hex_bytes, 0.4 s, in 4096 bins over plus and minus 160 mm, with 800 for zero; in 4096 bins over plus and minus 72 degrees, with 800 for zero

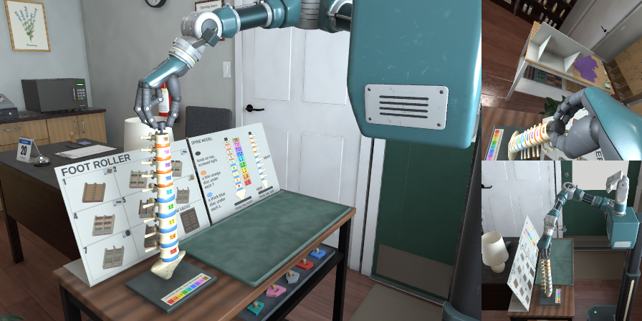R -173 117 739, 0 100 -1, -89 -1 -45, 19, tips 16 30 124, 24 63 125, 6 65 125, -10 42 56, -22 42 51. Base. Camera 522, 0 27 96, 100 1 0

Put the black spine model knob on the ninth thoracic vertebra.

7F77F180F80C805BD1F538017F18057F77E37F58008008008078137F8800800800800800800
